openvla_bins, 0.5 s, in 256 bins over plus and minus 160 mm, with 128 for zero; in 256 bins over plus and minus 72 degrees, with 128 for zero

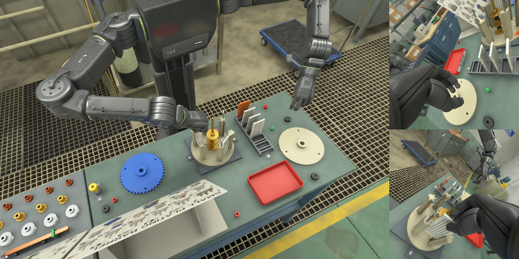R 10 -1 780, 9 55 83, 90 -40 17, 2, tips 12 32 105, 20 47 106, 5 46 106, -8 34 52, -18 34 47. L 375 -96 856, 5 57 82, 32 -79 52, 17, tips 13 -24 104, 20 -55 105, 5 -54 105, -8 -34 55, -17 -32 50. Base. Camera 824, -6 -56 -82

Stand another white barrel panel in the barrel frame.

130 145 152 128 128 128 0 128 128 128 128 128 128 128 128 128 128 128 128 128 128 128 128 128 128 128 128 128 53 128 128 128 128 128 128 128 128 128 128 128 128 128 128 128 128 128 128
